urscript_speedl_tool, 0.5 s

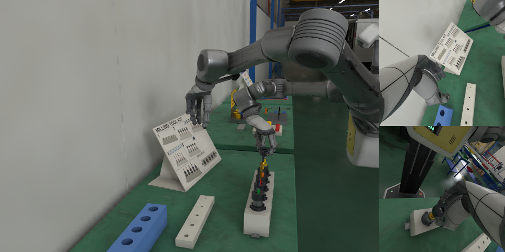R 296 445 1283, 0 100 0, 57 0 -82, 34, tips 15 26 134, 25 76 135, 6 75 135, -12 46 60. L 33 274 1095, 0 100 0, 43 0 -90, 45, tips 14 -20 134, 26 -81 136, 7 -81 135, -11 -43 71. Base. Camera 627, -1 25 97, 100 2 0

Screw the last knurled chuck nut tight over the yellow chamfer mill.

speedl(in_tool([-0.001, -0.001, 0.022, 0.00, 0.00, 0.00]), a=5) # right
rq_move(208) # right
set_thumb([-0.002, 0.000, 0.000]) # right
set_index([0.000, 0.000, 0.000]) # right
set_middle([0.000, 0.000, 0.000]) # right
set_ring([0.000, 0.000, 0.000]) # right
speedl(in_tool([0.000, 0.000, 0.000, 0.00, 0.00, 0.00]), a=5) # left
rq_move(144) # left
set_thumb([0.000, 0.000, 0.000]) # left
set_index([0.000, 0.000, 0.000]) # left
set_middle([0.000, 0.000, 0.000]) # left
set_ring([0.000, 0.000, 0.000]) # left
set_base([0.000, 0.000, 0.000])
